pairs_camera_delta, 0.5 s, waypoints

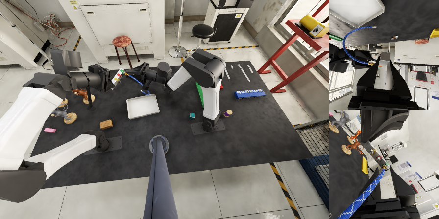R -190 -183 572, -97 -24 -5, 19 -62 -76, 30. L -271 -121 552, 33 -33 88, -87 -46 16, 21. Camera 625, 0 -46 -89

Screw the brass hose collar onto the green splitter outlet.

R: position x=-1 y=+3 z=-1 rotation rx=+8.5 ry=+4.3 rz=-1.2 grip=+5 | L: rotation rx=+0.0 ry=-0.1 rz=-0.1 grip=-10
